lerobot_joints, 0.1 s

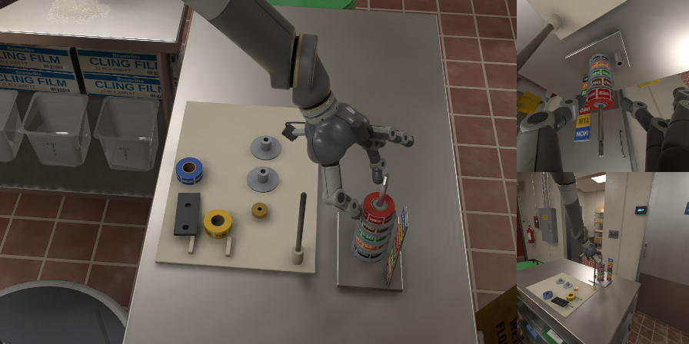R joints 29 53 16 94 105 -32 -153, 710 -292 168, 33 -42 -84, 83 56 5, 60, tips 0 -43 176, 30 118 162, 0 41 178, -30 120 161. Torso joints 987. Base. Camera 233 -884 1137, 26 57 -78, 91 -41 1
{"j1.pos": 29.0, "j2.pos": 52.7, "j3.pos": 15.6, "j4.pos": 93.9, "j5.pos": 104.8, "j6.pos": -32.1, "j7.pos": -152.5, "grip.pos": 39, "thumb_x.pos": 0.0, "thumb_y.pos": -42.7, "thumb_z.pos": 175.8, "index_x.pos": 30.3, "index_y.pos": 118.5, "index_z.pos": 162.1, "middle_x.pos": 0.0, "middle_y.pos": 40.6, "middle_z.pos": 178.2, "ring_x.pos": -30.3, "ring_y.pos": 120.0, "ring_z.pos": 160.7, "t1.pos": 986.9, "forward.pos": 0.0, "left.pos": 0.0, "turn_left.pos": 0.0}

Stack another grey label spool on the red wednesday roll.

{"j1.pos": 24.5, "j2.pos": 51.3, "j3.pos": 14.9, "j4.pos": 97.4, "j5.pos": 103.7, "j6.pos": -33.9, "j7.pos": -145.7, "grip.pos": 36, "thumb_x.pos": 0.0, "thumb_y.pos": -38.7, "thumb_z.pos": 175.8, "index_x.pos": 30.3, "index_y.pos": 124.5, "index_z.pos": 157.1, "middle_x.pos": 0.0, "middle_y.pos": 36.6, "middle_z.pos": 178.2, "ring_x.pos": -30.3, "ring_y.pos": 125.0, "ring_z.pos": 156.7, "t1.pos": 986.9, "forward.pos": 0.0, "left.pos": 0.0, "turn_left.pos": 0.0}
